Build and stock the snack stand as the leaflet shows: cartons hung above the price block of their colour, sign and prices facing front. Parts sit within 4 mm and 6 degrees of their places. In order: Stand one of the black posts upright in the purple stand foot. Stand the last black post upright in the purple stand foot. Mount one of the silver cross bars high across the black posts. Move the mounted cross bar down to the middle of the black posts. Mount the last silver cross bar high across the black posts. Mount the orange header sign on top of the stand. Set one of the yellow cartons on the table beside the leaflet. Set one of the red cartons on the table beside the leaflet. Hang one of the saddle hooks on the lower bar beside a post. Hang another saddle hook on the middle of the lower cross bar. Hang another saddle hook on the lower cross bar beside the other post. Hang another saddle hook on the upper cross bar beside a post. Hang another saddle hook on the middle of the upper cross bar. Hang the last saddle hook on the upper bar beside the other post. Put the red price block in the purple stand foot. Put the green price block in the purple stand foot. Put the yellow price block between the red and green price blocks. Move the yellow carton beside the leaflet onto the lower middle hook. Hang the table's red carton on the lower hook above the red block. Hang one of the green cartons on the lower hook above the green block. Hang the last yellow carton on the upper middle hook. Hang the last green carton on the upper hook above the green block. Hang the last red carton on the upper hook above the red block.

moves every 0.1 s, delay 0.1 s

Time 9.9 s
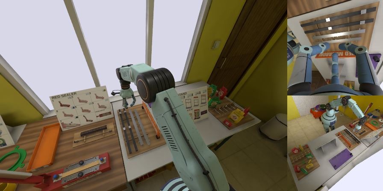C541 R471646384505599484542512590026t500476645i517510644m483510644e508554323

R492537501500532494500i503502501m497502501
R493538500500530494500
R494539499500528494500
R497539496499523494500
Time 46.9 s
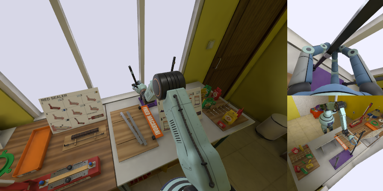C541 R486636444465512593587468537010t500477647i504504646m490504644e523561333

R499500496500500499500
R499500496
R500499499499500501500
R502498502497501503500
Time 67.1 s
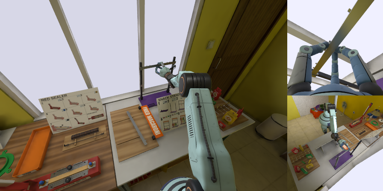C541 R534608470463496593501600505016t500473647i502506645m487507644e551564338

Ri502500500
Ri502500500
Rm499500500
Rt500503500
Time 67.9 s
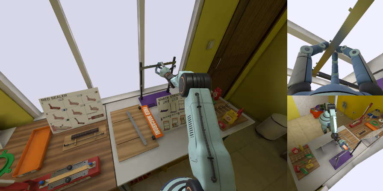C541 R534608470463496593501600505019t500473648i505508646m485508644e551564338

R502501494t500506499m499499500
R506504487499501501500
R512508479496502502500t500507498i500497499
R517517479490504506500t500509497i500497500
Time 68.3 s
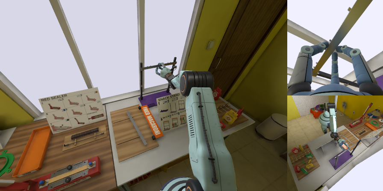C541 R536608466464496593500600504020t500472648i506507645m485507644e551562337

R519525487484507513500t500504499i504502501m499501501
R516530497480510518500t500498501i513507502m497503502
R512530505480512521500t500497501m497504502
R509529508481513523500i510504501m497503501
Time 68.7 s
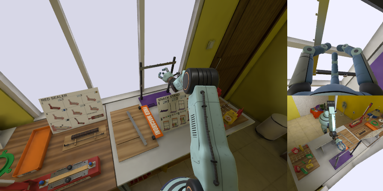C541 R543620461474512596479596482021t500479647i513509646m483509645e552557334

R507527509482514523500m498502501
R506526508482515524500
R504526506483516523500
R502526505484517523500
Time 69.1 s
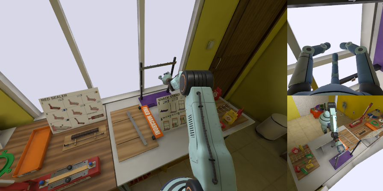C541 R547632465486531594442575467029t500477647i519512647m481511646e550560336

R500526503485517524500
R499526501485518524500
R498525499485519523500
R496525497485519522500
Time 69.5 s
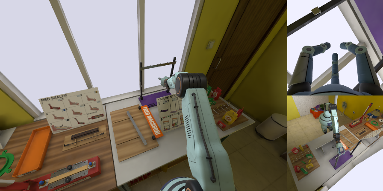C541 R547644466496548587413541473029t500477647i520512647m481511646e547565338

R495524495486519522500
R494524492486520522500
R492524490486521521500
R490523489487521520500
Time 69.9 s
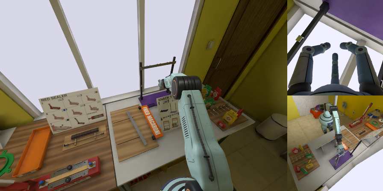C541 R545655463501565576400506497029t500477647i520512647m481511646e544569340

R489523487486522520500
R487522484486522520500
R485521482485523519500
R484520480485523517500
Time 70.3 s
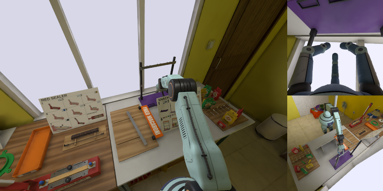C541 R539666456502580560407480531029t500477647i520512647m481511646e541573342

R484518479485523516500
R482517477484524516500
R481515476484524515500
R480513475484524513500
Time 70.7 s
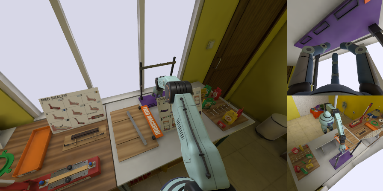C541 R532674446499592539431471567029t500477647i520512647m481511646e538577343

R479512473483524512500
R482509477486520509500
R489505486491512506500
R495502493495506503500
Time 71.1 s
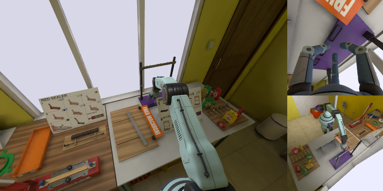C541 R524678435495598520461479589029t500477647i520512647m481511646e536581343

R499501497
R500500499499500500500
hold
hold
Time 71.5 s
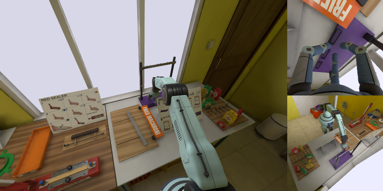C541 R523679434493598517464482591029t500477647i520512647m481511646e535582344

B500497500
B500491500
B500483500
B499476499
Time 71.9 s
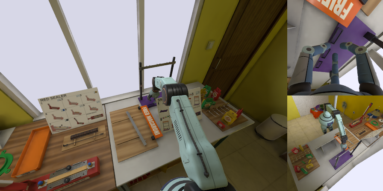C541 R523678434494598517464482591029t500477647i520512647m481511646e535582344

B499471499
B499469499
B500470500
B500473500
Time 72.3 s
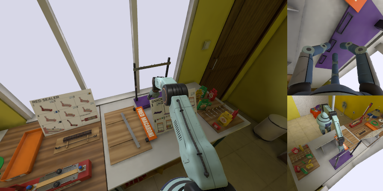C541 R523679434493598517464482591029t500477647i520512647m481511646e533582343

B500479500
B499487499
B500495499
hold
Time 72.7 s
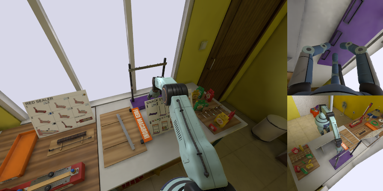C541 R522679434493598517464482591029t500477647i520512647m481511646e534582343

hold
hold
hold
hold
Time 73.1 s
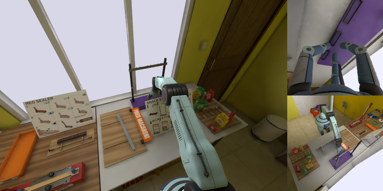C541 R523679434493598517464482591029t500477647i520512647m481511646e535582344

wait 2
R500502501
R500506501
R500514501500499501500
R500521501
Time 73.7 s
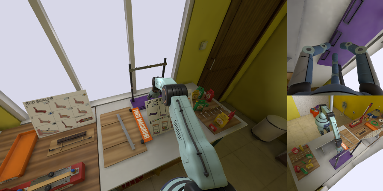C541 R523680434493598517464482591029t500477647i520512647m481511646e535583344

R500519501
R499511501
R499505500
hold
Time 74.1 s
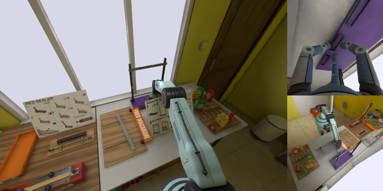C541 R523687434492598517463481591029t500477647i520512647m481511646e535588345

hold
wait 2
R500502500
R500505500
R500510500
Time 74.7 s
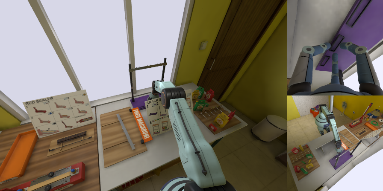C541 R523688434492598517463481591029t500477647i520512647m481511646e535589345

R500514500
R500514500
R500510500
R500505500
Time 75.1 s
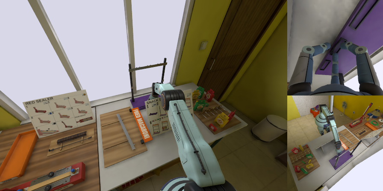C541 R523693434492598517463481591029t500477647i520512647m481511646e535593346

R500503500
hold
hold
R500500500
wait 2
R499500501501500500500
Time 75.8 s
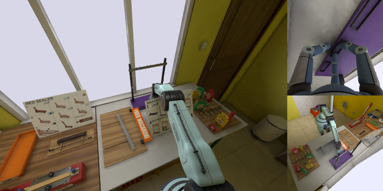C541 R523694434492598517463481591029t500477647i520512647m481511646e535594346

R498500503
R498500504502500501500
R498501505m499501500
R498501505502500501500m499503501
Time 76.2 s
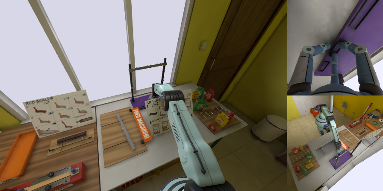C541 R522694435492598519463479591027t500477647i519509646m481509646e535594346

R498501506502500501500i501504501
R498501507502500501500i501506502m499506502
R497501507502500501500i502507502m498507502
R497502508503500501500m497509503
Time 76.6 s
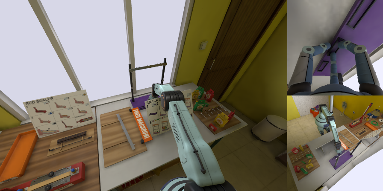C541 R521694437491597521464477590025t500477647i520505645m481504645e535595347

R496502509i501512503m498512503
R496502509503500501500i502514504m497515504
R500502501500500500500i502517504m497518504
R500502500500500500500i503519504m497520504
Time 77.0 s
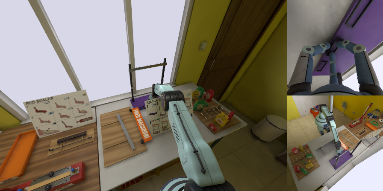C541 R521694438490597523464474590025t500477647i519502644m481502644e535594347

Ri503518504m496518504
Ri504516504m495517504
Ri504517503m495518503
Ri504517503
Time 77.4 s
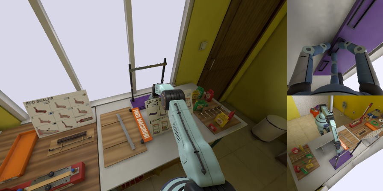C541 R522694437490597523464475590026t500477647i519508646m481508645e535592347

R497502506501500500500i504518503m495519504
R498501504i505518503m495519504
R499499502i505519503
R499495502m494519503
R500493499i502504501m497506501
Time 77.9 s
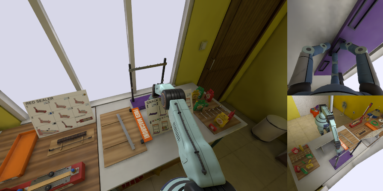C541 R522693436490597523464475590035t500477647i520519648m480517648e535590346

R501488497i498490499m502490499
R502483497i497488498m504487498
R501479498i497489498m503489498
R500478499
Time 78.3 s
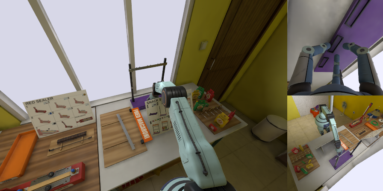C541 R522688435490597524464474590036t500477647i521517648m478517648e536586345

R500478500500500500500
R500480500
R500485500
R500491500
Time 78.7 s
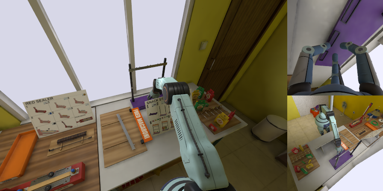C541 R522679435490597524464474590030t500477647i520512647m479512647e536579343

hold
R500499500
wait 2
Rt500499500i501500500
Rt500490503i509505503m492505503
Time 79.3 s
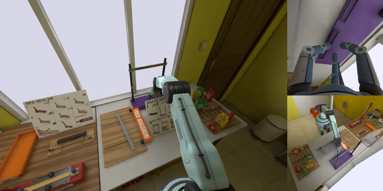C541 R522677435490597524464474590030t500477647i520512647m479512647e536577343

Rt500472505i526515505m475514505
Rt500454502i541524502m459524502
Rt500456498i541524497m459524497
Rt500471495m472516494
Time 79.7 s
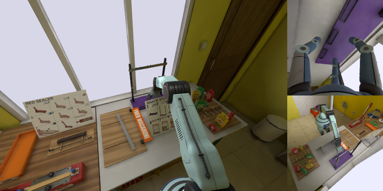C541 R522677435490597524464474590102t500440652i551529652m449529652e536577343

Rt500484496i514508496
hold
Rt500496499i502501499
Rt500500499
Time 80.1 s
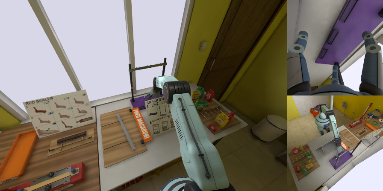C541 R522677435490597524464474590142t500417647i571541647m430541647e536577343

R498500499500501500500t500506500i496497500m505497500
R496501497499502500500
R490502494498504500500t500505500i496498500
R483503490497507500500t500504500i497498500m504498500
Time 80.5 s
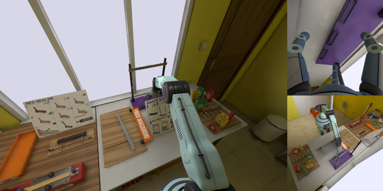C541 R521677434490597523466475591137t500423647i567538647m434538647e535577342

R478503487497509500500i497498500m504498500
R477504485496510500500t500503500i497498500m504498500
R477504484496510500500t500503500i497499500m504498500
R477503484496510500500t500503500i497499499m504498500
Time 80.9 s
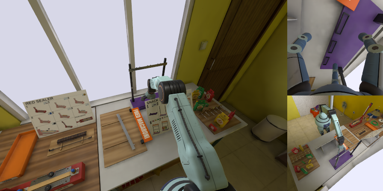C541 R512679428493598519479480596128t500427647i563536647m439535647e530576341

R477502484497511499500t500503500i497499499m504498500
R477502483497511499500t500503500i497498500m504498500
R477501483497510499500t500503500i496498500m504497500
R478502482497511499500t500503500i496497500m504497500
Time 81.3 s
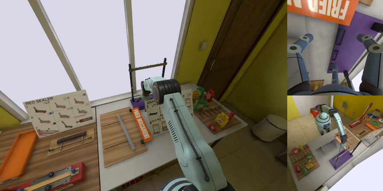C541 R502680421497599515494484599119t500431647i559534647m444533647e524574339

R479502482497511499500t500503500i496498500m504497500
R479501482498511498500t500503500i496498500m504498500
R479500482498511498500t500503500i496498500m504498500
R479499481499512498500t500498500i496497500m504498500
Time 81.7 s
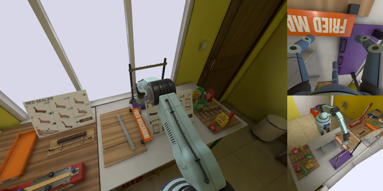C541 R493680413502599512511488599109t500435647i554532647m448530647e517572336

R480499480499512498500i496497500m504498500
R480499480499512498500i496497500m504498500
R480498480500512498500i496498500m504497500
R480497480501512497500i496498500m504497500
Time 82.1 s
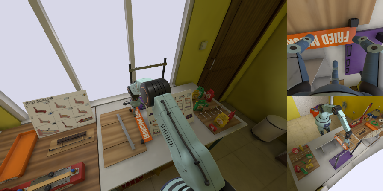C541 R484680404507599510528488595103t500433647i550528647m453527647e511569333

R481497479501512497500i496498500m504497500
R481498479501512498500i496498500m504498500
R482497479501512498500i496498500m505498500
R482496479502513497500i496498500m505498500
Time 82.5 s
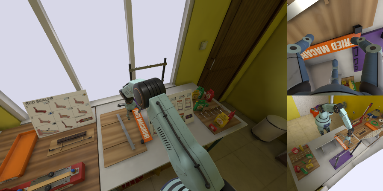C541 R476679395513599510544485588097t500432647i545526647m457524647e505566328

R482495479503513497500i496497500m504498500
R483495478503512498500i496497500m504497498
R483495477504512498500i496497500m504497496
R484495477505513498500i496498498m505497494
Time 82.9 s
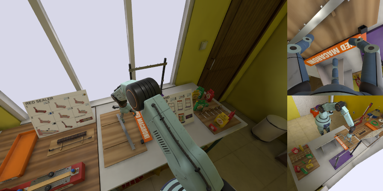C541 R469676386518598512559479578089t500432647i541523647m463521646e499563323

R484496477505513498500i495498497m504498494
R485496477505513498500i495497494m504498494
R485497476506513498500i495497494m504498494
R486499475506513498500i496498494m504498494
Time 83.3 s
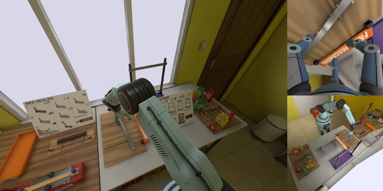C541 R462674376524596516572471563079t500432647i534520642m469518638e493560317

R489505475505512498500i496498494m504498496
R494512479504510498500i496498495m504498498
R498520485502507498500i496498495m504498499
R499527492500503498500i496498497
